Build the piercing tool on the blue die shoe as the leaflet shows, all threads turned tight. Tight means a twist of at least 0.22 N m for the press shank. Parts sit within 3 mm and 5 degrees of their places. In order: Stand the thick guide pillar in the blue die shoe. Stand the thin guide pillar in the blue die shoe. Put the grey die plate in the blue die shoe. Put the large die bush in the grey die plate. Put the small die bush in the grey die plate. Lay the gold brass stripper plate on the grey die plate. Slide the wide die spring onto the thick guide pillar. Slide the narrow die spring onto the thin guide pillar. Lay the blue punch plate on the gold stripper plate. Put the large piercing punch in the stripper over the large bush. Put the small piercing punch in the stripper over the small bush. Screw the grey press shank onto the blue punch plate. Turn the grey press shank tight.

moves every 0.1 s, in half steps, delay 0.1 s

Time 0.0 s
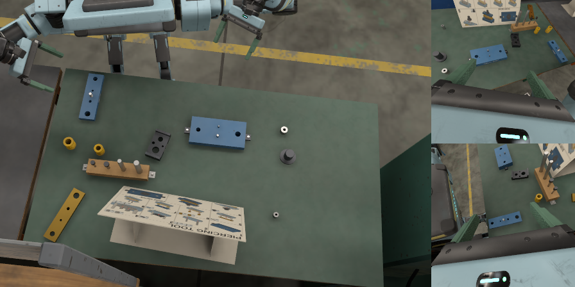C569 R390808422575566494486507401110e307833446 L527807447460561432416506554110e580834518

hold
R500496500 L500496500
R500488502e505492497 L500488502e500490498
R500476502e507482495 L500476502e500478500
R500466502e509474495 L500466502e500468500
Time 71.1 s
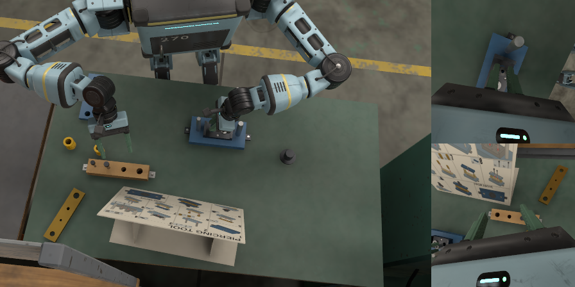C569 R438822361514582444403500476071e360787419 L512853398463593499498500600017e606798424

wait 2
L500506500498500502500
L498512500
L498512502
L500510500
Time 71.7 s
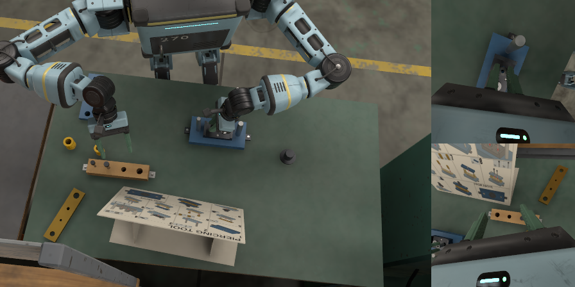C569 R438822361514582444403500476071e359787419 L512855398462593498497501600017e606800424

L500510500
L500508500
L500506500
L500502500
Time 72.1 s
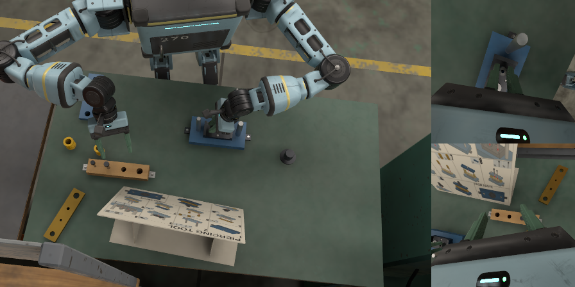C569 R438822361514582444403500476071e359787419 L512857398462593498497501600017e606801425

hold
hold
L500506500
L500512500
L500514500
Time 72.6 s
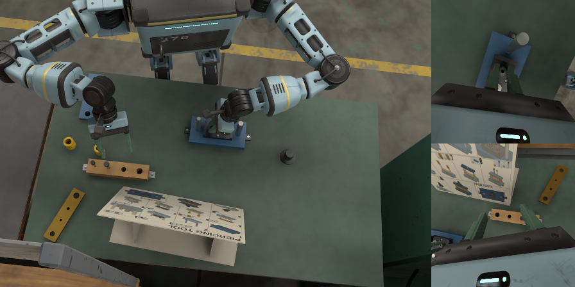C569 R438822361514582444403500476071e359787419 L512858398462593498497501600017e605801425

L500510500
hold
hold
L500504500500500500510
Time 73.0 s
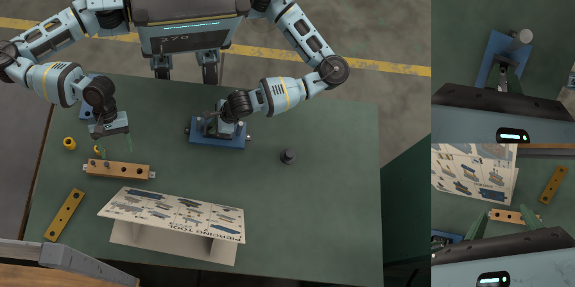C569 R438822361514582444403500476071e359787419 L512859398462593498497501600017e605802425

L500504500500500500508
hold
hold
hold
hold
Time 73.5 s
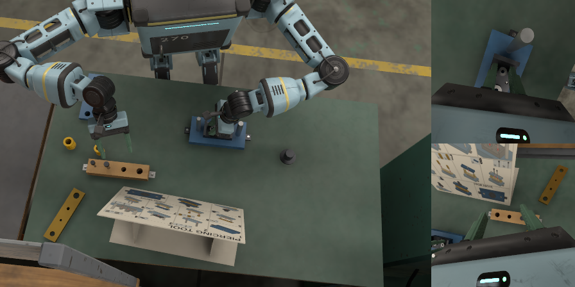C569 R438822361514582444403500476071e359787419 L512860398462593498497501600025e605802425

R489502490504486503495 L502476500500496500500
R477504478508470503500 L505448497500488502500
R466506470510456504500 L522426491499468504500e528458517
R459508467511446506500 L543416487501450506500
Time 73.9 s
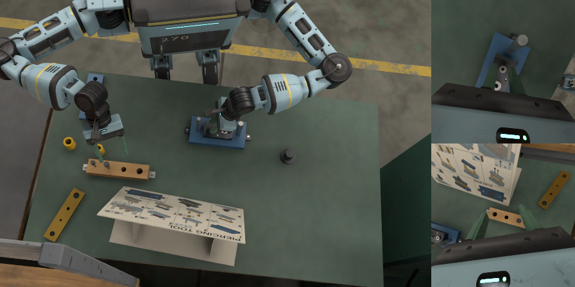C569 R435822358520584450408499461066e358787422 L513852397461592495490501600025e607800425

R455508464513440508500 L566416482499440508500
R454512462513438510500 L580424481496436510500
R452514460510436512500 L587428478496434510500
R450516461508436513500 L591432476497434508500
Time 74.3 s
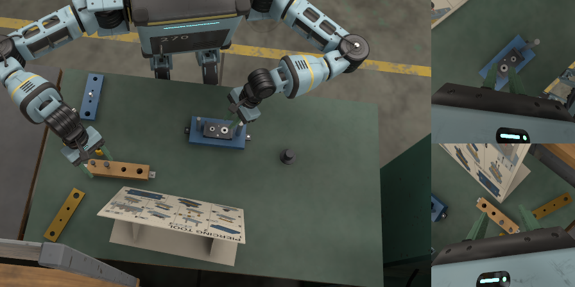C569 R424825349534590474439500421066e357787422 L530832393463589473441500581025e621789440

R449520463506438513500 L597438475495436505500
R449522463506438515500 L602444474493436505500e537470569
R448524461503438517500 L607452475491434505500
R448526461501438518500 L609460475491434503500
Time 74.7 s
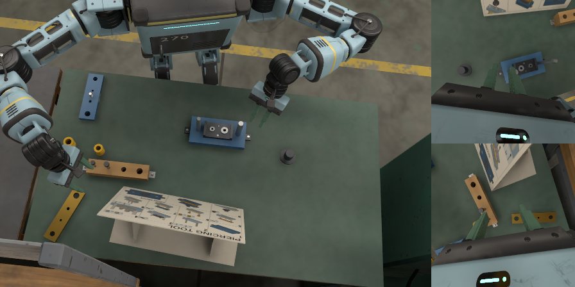C569 R412829340532595494481501402066e364789413 L553820387477585453410500543025e630783455

R449532463501436518500 L611476478494436501500
R450534461499436518500 L605494479494440501500
R451540464495438517500 L575518486494452501500
R453544464493438517500 L540534492494468499500
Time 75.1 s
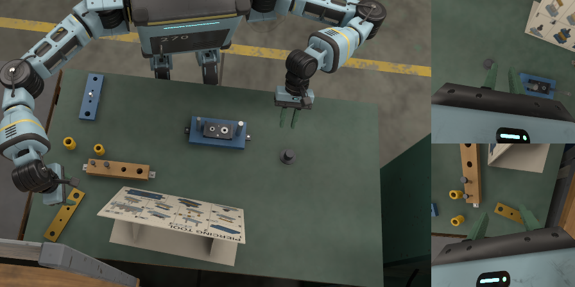C569 R402837332520598507529501404066e374790404 L574818383499583444400499501025e633784464

R457550467491438517500 L514524498496484497500
R460556469491438517500 L502508500
R468560474490438514500
R475562480488440512500 L500502500500500500500
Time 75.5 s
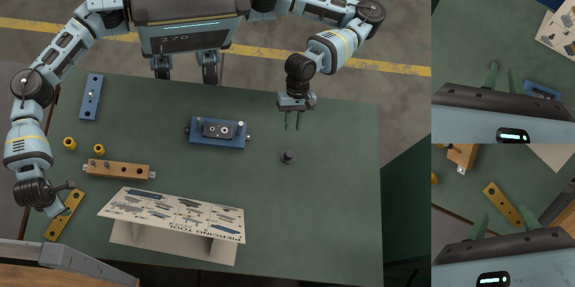C569 R394847326508599508565501424066e380791399 L576821383504582442400500493025e633785464

R484552487488450510500
R491540492490462509500 L500500500
R495528495493474505500
R498520498496482501500
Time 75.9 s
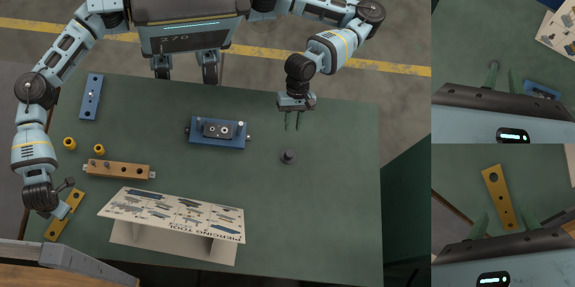C569 R391858324500600501588501452066e381796399 L576821383504582442400500493025e633785464

hold
R500502500
hold
R500500500500500502500
hold
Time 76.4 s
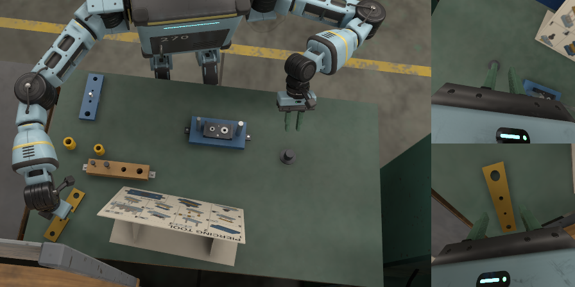C569 R391859324499600500589501455066e380796399 L576821383504582442400500493025e633785464

R500500500500500500500
R500504500
R498518498
R498532498500498500500
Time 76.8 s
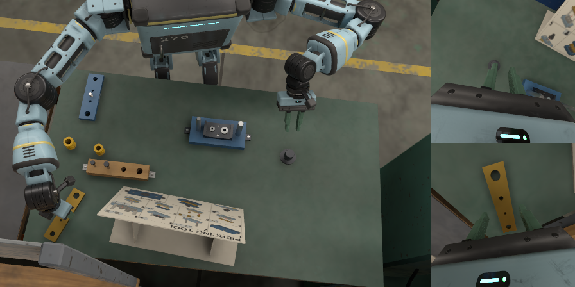C569 R391860324499600500589501455066e381797399 L576821383504582442400500493025e633785464

R498540498
R498538498
R498532500
R500524500
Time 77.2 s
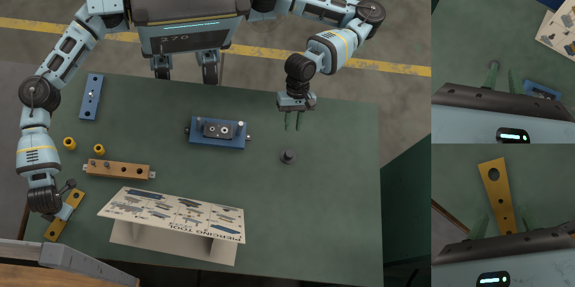C569 R390867323499600501590501456066e382800399 L576821383504582442400500493025e633785464

R500512500
R500504500
hold
hold
R500500500500500500460
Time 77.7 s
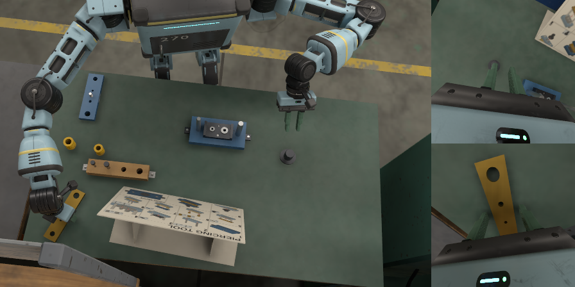C569 R390870323499600500590501456066e383801398 L576821383504582442400500493025e633785464

R500500500500500500460
R500500500500500500460
R500500500500500500460
R500500500500500500490
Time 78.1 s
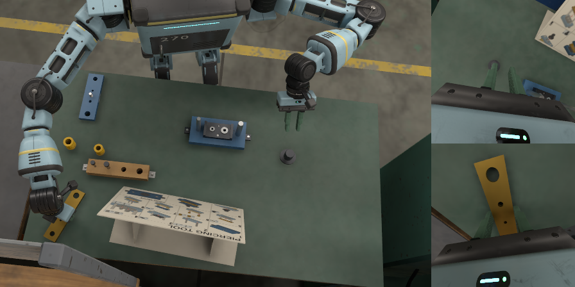C569 R390870323499600500590501456044e383801398 L576821383504582442400500493025e633785464

R500500500500500500490
R500500500500500500490
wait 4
R500476500
R500448500e485470504
R500416498
R500402500
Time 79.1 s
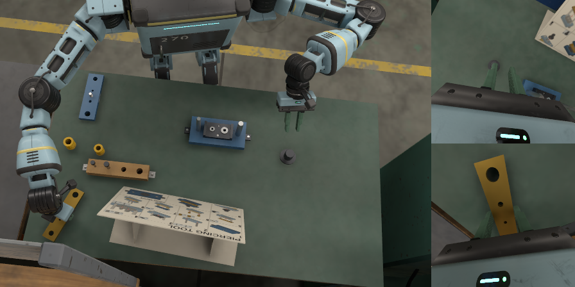C569 R390864323499600500590501456044e381796399 L576821383504582442400500493025e633785464

R500414500
R500440500
R500470500
hold
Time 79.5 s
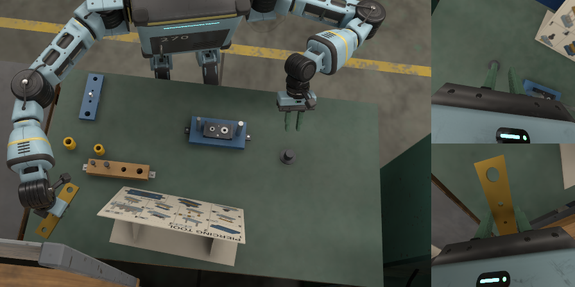C569 R390849323499600500590501456044e379791399 L576821383504582442400500493025e633785464

hold
hold
hold
B500503496
B499507490
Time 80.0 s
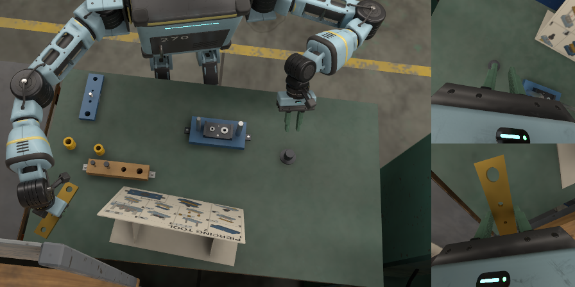C569 R390848323499600500590501456044e380791400 L576821382504582442400500494025e633785464

R502494502 B499513483
B498518476
B498523469
B498526464
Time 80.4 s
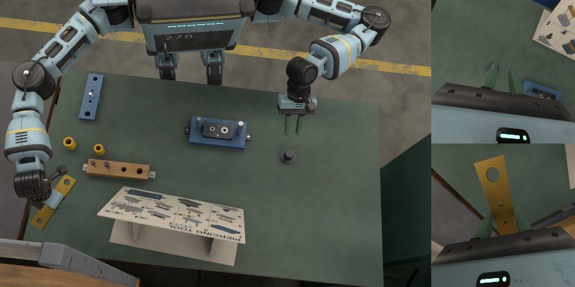C569 R386848333499600500586501449044e381791409 L575821378500582442400500501025e638785456

B498530459
B498533455
B497534452
B497535451
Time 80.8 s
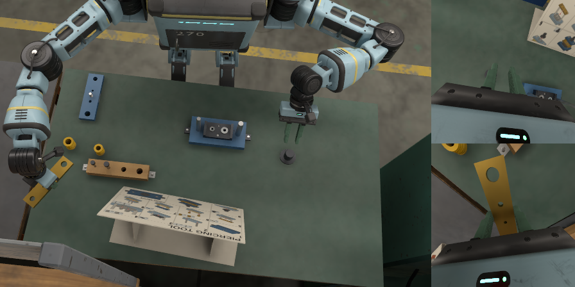C569 R380848348499600501580501440044e384791423 L574821372493582443401500512025e644785443

B498536450
B498536451
B498535452
B498533455
